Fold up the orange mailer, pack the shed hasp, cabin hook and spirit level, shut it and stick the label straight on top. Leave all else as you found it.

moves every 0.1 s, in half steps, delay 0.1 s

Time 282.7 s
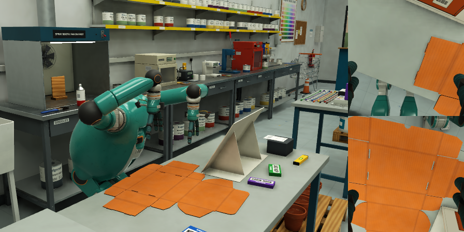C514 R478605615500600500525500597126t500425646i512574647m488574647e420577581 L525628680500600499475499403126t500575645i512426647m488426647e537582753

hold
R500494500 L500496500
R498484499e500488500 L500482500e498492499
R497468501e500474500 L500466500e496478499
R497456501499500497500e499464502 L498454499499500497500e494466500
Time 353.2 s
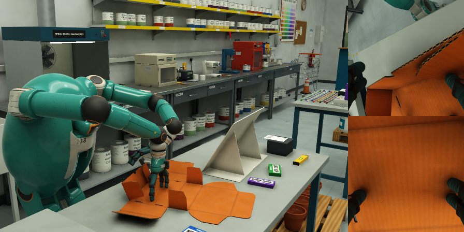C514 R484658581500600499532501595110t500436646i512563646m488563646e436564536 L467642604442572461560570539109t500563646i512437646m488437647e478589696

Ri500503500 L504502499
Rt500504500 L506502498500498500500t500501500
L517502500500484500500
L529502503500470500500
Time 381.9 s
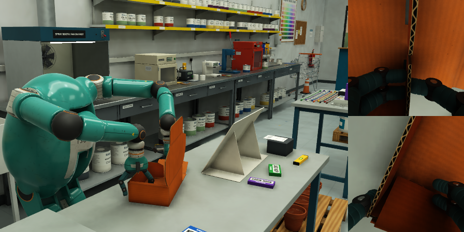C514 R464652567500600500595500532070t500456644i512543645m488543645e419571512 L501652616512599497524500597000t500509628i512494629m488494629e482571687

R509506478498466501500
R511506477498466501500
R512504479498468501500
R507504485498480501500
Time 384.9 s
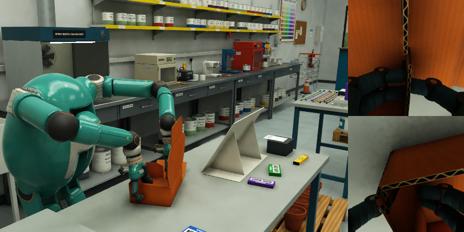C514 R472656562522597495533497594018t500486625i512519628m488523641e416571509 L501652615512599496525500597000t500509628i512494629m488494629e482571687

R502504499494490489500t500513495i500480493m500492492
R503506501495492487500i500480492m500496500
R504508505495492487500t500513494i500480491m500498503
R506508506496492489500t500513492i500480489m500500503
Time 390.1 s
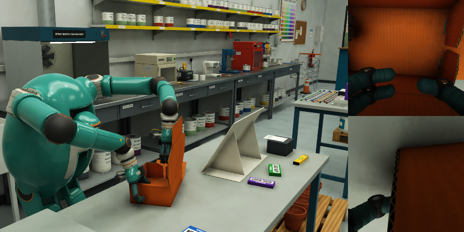C514 R473658561537592492522500598005t500489624i512511628m488512626e414573508 L494632595497599490521510597026t500522630i512479631m488479631e483564673

L491506410497500499500
R501520502 L490512419
L492520429498500501500
L493526439
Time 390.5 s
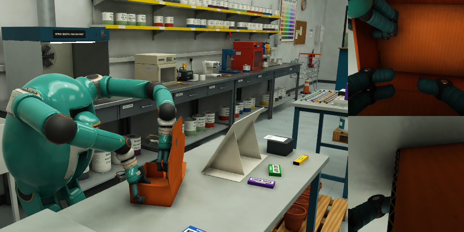C514 R473658561537592492522500598005t500489624i512511628m488512626e414573508 L492633575497599489521511597026t500522630i512479631m488479631e478567654

L493526450
L496518470
R501520502
hold
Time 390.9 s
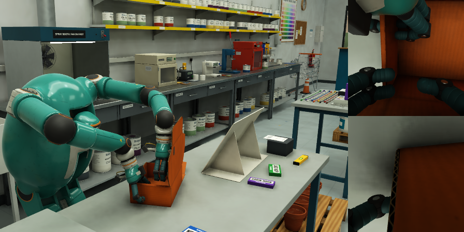C514 R473658561537592492522500598005t500489624i512511628m488512626e414573508 L490637564497599489521512597026t500522630i512479631m488479631e473571643

hold
L502502499
hold
L504500499
hold
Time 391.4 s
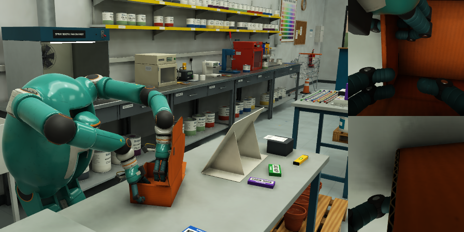C514 R473658561537592492522500598005t500489624i512511628m488512625e414573508 L490637564497599488521512597026t500522630i512479631m488479631e473571643

hold
hold
L501510497
L501518496
R501520502 L501520496
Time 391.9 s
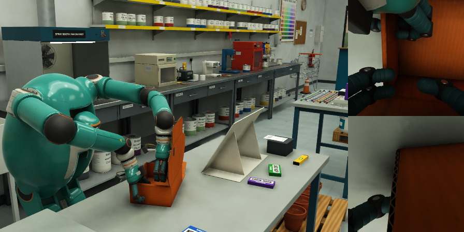C514 R473658561537592492522500598005t500489624i512511628m488512625e414573508 L490638564497599488521512597026t500522630i512479631m488479631e473571642

L501516497
L504512499
L504510499
L502510499
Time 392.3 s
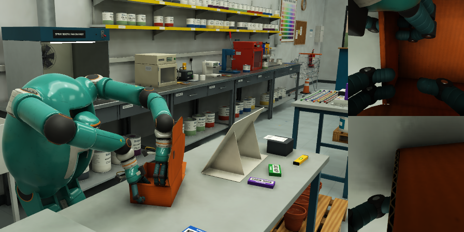C514 R473658561537592492522500598005t500489624i512511628m488512626e414573508 L490641563497599488521512597025t500522630i512479630m488480630e473573642

R501522502 Lm500499501
Li500499501m500498501
hold
Lm500498502
L503514501i500499502
L503520501m500497502
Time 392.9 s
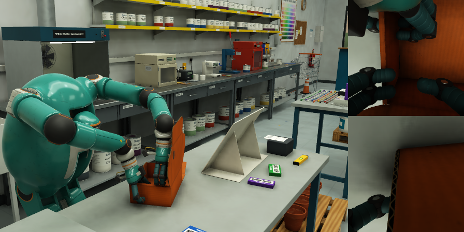C514 R473659561537592492522500598005t500489624i512511628m488512625e414573508 L490641563497599487521513597025t500522630i512480630m488480630e473573642

L503526501i500498502
L503530501m500497503
R501520502 L503532501i500497503m500496504
R501520502 L503532501i500497504
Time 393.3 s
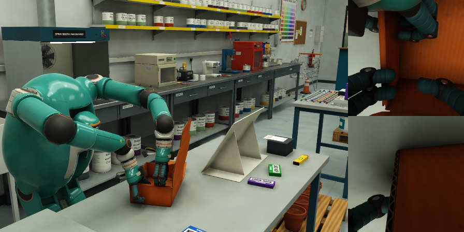C514 R473659561537592492522500598006t500489625i512511629m488512626e414573508 L490641563497599486521514597024t500522630i512481628m488481628e473574642

R501520502 Li500496505m500495505
R501520502 Lm500494505
Li500495506m500493506
Li500494506
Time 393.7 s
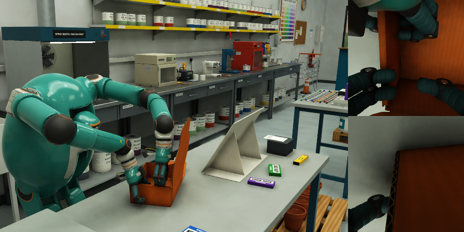C514 R473659561537592492522500598006t500489625i512511629m488512626e414574508 L490642563497599485521515597024t500522630i512481628m488481628e473574643

R501520502 L503526503t500504500i500490506m500488506
L502502506t500512501i500479506m500477506
L500478513i500477506m500475506
L501466540i500480503m500478503
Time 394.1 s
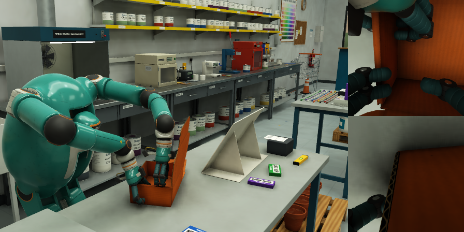C514 R473660561537593492522499598005t500489625i512511629m488512625e414574508 L490640565497599487521513597048t500531631i512466634m488466634e474573644

L503468575502498499500i500491500m500489500
Rt500513495i500483493m500495499 L502480597500498500500i500505498m500505498e534476601
R501518502 L502488601i500509497m500511497e526478603
R501520502 L504490601i500508498m500510498e520484603
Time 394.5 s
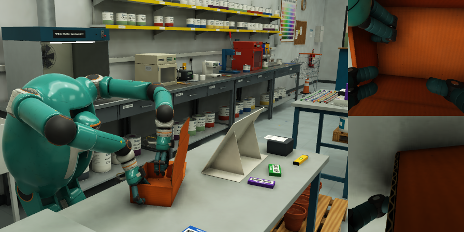C514 R473660561537593492522500598005t500489625i512511629m488512626e414574508 L491634581498599487520513597057t500534631i512460634m488459634e480569659

R500524500 L503494599499500504500i500505499m500506499e513490602
L506492600e505488602
L506492602e496486601
L506494602499500503500e490488603
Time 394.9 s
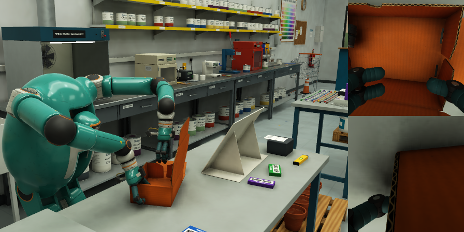C514 R473660561537592492522500598005t500489626i512510629m488512626e414574508 L491631604497599486520514597050t500534630i512467632m488467632e483565682

L510498600494500502500
L515502601492500503500
L519504601491500503500
L522508598487500505500
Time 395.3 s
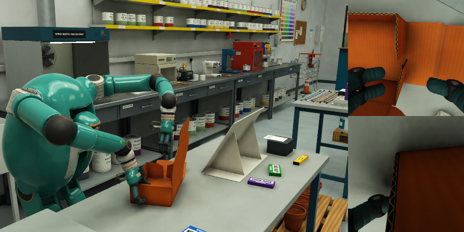C514 R473660561537592492522500598005t500489626i512510629m488512626e414574508 L493631626496598481520519596050t500534631i512467632m488467632e479563706

L524512598487500505500
L522524592487500505500e452494579
L519538584487500505500
L514558563491500503500
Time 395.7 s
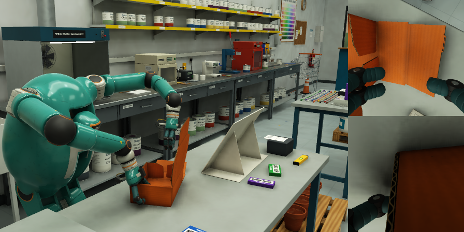C514 R473660561537592492522500598005t500489626i512510629m488512626e414574508 L498634647494595470519530593050t500534631i512467632m488467632e469563727

L510570541492500503500
L507548519
hold
R498522501
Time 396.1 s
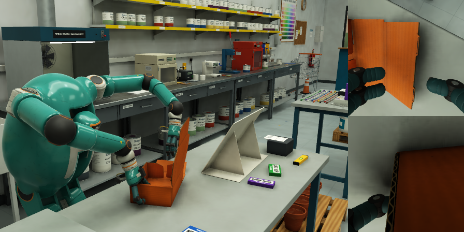C514 R473660561537592492522500598005t500489626i512510629m488512626e414574508 L499645655492594466519535592050t500534631i512467632m488467632e464566733

hold
L501506497
L500530494498500501500
L499554490496500501500
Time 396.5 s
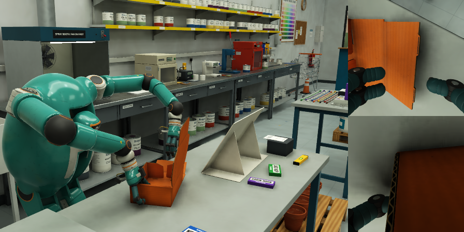C514 R473660561537592492522500598005t500489626i512510629m488512626e414574508 L499646655493594466519535592050t500534631i512467632m488467632e464567733

L498554482496500501500
L498538475
L496518470497500499500
L495498468
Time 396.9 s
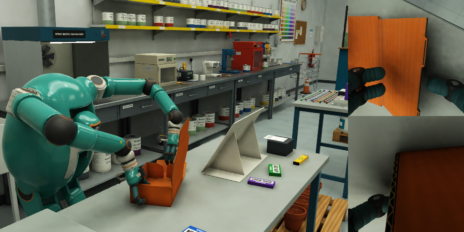C514 R473660561537592492522500598005t500489626i512510629m488512626e414574508 L498655650492593464519537591050t500534631i512467632m488467632e466573730

L496478472494500502500e508490493
L498462477491500503500
L498452477488500502500
Rt500514491 L497446473484500503500
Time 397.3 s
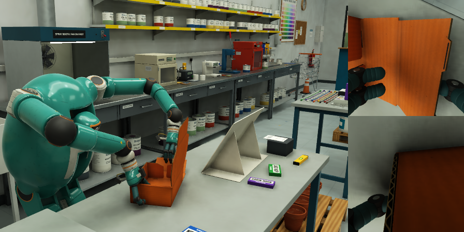C514 R473661561537593492522499598005t500488627i512510629m488511626e415575508 L497649644491591459518542589050t500534631i512467632m488467632e467572729

R497520499 L496444470480500505500
L494442464479500505500
L493442456477500506500
L492444448475500507500
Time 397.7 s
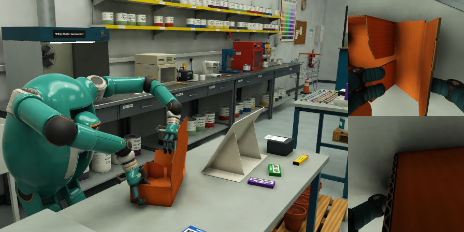C514 R473661561537593493522499598005t500489627i512510629m488511626e415574508 L496636637489583446517555582051t500535631i512467632m488467632e466569731

L490448442474500505500
L489454438474500505500e507504489
L487462433475500507500
L488474430475500507500
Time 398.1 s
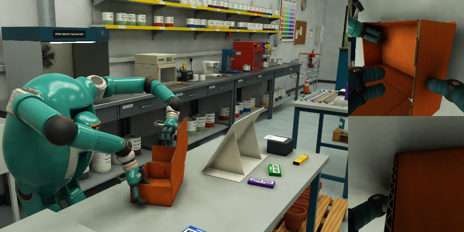C514 R473661561537593492522499598005t500489627i512510629m488511626e415574508 L493624624486571431515571569051t500535631i512467632m488467632e467570730

L488488430479498505500t500498500
L491492444482498502500
L502498499482500502500
L513506559484500503500
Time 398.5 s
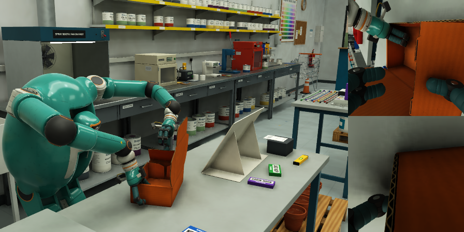C514 R473661561537593493522499598005t500489627i512510629m488511626e414574508 L490621611484558421512581557049t500533631i512467632m488467632e470576725

L518510587489500504500e455508558
L519512589492500503500t500501501e459500551
L519514584494500502500e460500544
L519518584496500501500t500501500e463500539
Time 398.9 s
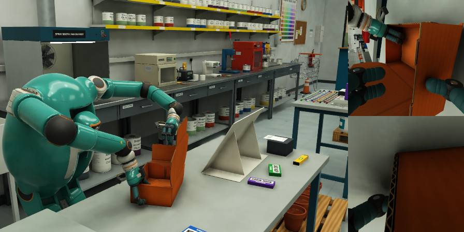C514 R473661561537593493522499598005t500489627i512510629m488511626e414574508 L494622630483552416510586551049t500533631i512467632m488467632e461578736

L519526584e468500530
L517538577498502501500e476506521
L515548567
L512560553
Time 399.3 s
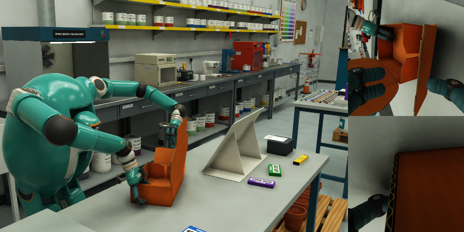C514 R473661561537593493522499598005t500489627i512510629m488511626e414574508 L498629648482550415510587549050t500534631i512467632m488467632e454578743

L507570525e490550497
L500572500
L500546494
hold
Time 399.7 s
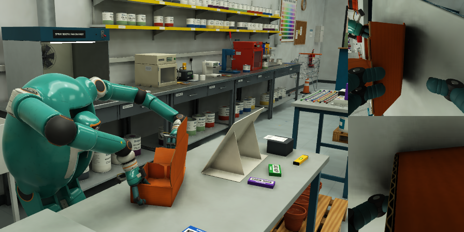C514 R473661561537593493522499598005t500489627i512510629m488511626e414574508 L498643652482550415510587549050t500534631i512467632m488467632e452588743

L501502497
hold
hold
hold
hold
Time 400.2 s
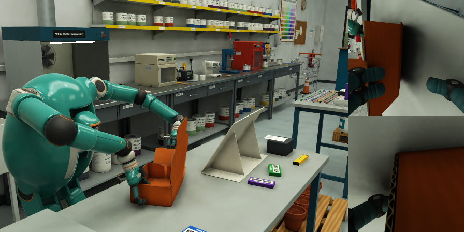C514 R473661561537593493522499598005t500489627i512510629m488511626e414574508 L499644652482550415510587549050t500534631i512467632m488467632e452589742

hold
hold
hold
hold
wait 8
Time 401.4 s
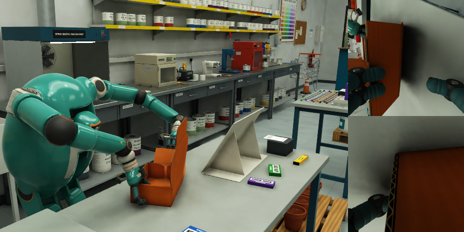C514 R473661561537593493522499598005t500489627i512510629m488511626e414574508 L499644652482550415510587549050t500534631i512467632m488467632e452589742

hold
hold
hold
hold
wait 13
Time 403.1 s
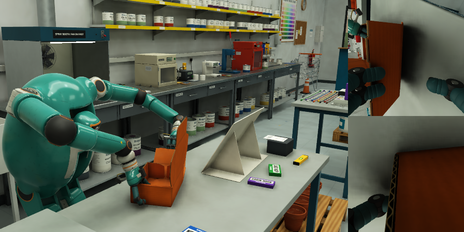C514 R473661561537593493522499598005t500489627i512510629m488511626e414574508 L499644652482550415510587549050t500534631i512467632m488467632e452589742

hold
hold
hold
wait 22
L493506473
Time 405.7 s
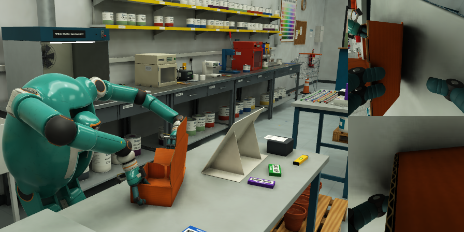C514 R473661561537593493522499598005t500489627i512510629m488511626e414574508 L499644652482550415510587549050t500534631i512467632m488467632e452589742

L486510448
L479496435
L478480433
L478472433e521488486
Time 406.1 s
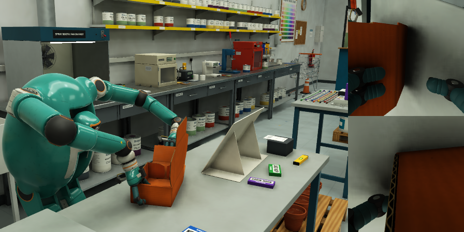C514 R473661561537593493522499598005t500489627i512510629m488511626e414574508 L495644643482550415510587549050t500534631i512467632m488467632e453591740

L477472436e524486483
L478480438e521494482
L477490440e520500478
L480500443
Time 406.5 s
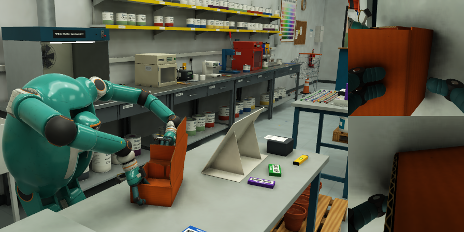C514 R473661561537593493522499598005t500489627i512510629m488511626e415574508 L490638629482550415510587549049t500534631i512467632m488467632e458589736

L485502446504500499500m500499500
L488506455516500497500
L494508466528500494500
L496508478536500494500
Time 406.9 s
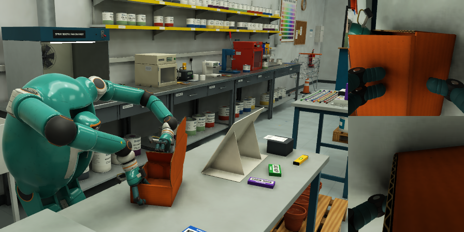C514 R473661561537593493522499598005t500489627i512510629m488511626e414574508 L486638618483554418511584553049t500534631i512467632m488467632e464588730

L498510484538500493500i500499500
L500510487536500494500e536452453
L500512489536500494500
L500514489538500493500
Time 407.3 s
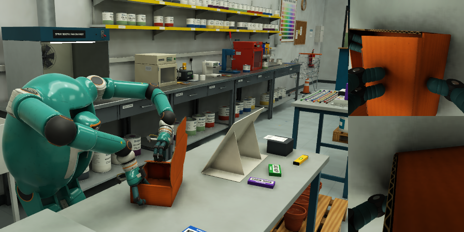C514 R473661561537593492522499598005t500488627i512510628m488511626e414574508 L486640614486575435515567573050t500534631i512467632m488467632e472577721

L499516492538500493500
L499518492536502494500
L500522494538502493500
L502524495537500491500
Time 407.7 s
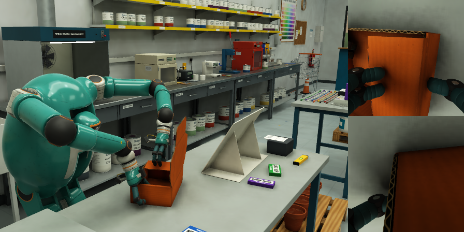C514 R473661561537593493522499598005t500488627i512510628m488511626e415574508 L485643613491590458518543588051t500534631i512467632m488466632e478571709

L501524497533500492500
L502514499520500497500t500499500
L502506499508500499500i500501500m500501500
hold
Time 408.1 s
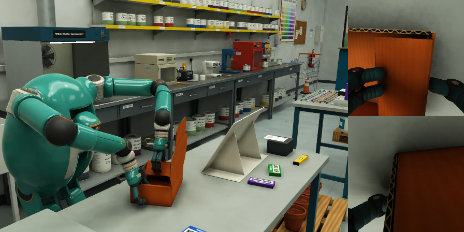C514 R473661561537593493522499598005t500489627i512510628m488511626e415574508 L485648613495598479520522596051t500534631i512466632m488466632e481570697

hold
hold
hold
Li500501500
